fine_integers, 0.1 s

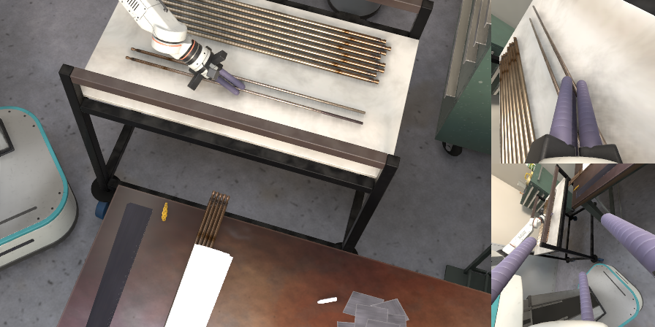R 415 -81 994, 17 89 -43, 97 -22 -8, 116. L 345 770 746, 57 56 -60, 40 -83 -40, 11. Camera 1229 244 2278, -39 25 -89, 47 88 4
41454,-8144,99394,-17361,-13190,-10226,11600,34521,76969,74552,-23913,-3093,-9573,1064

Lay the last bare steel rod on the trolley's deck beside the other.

41435,-8168,99391,-17345,-13188,-10242,11600,34502,76951,74272,-23932,-3087,-9563,5
